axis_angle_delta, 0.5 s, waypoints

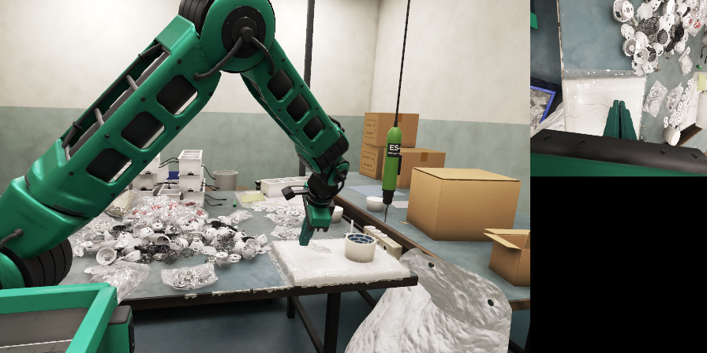R 594 -615 839, 51 1 -86, 86 -10 51, 1. Camera -236 -325 1197, 96 -20 -20, -20 -98 3

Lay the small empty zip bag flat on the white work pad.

position: -1.0 0.1 -3.2; rotation: -0.03 0.98 -0.22 0.3; gripper: 0.0
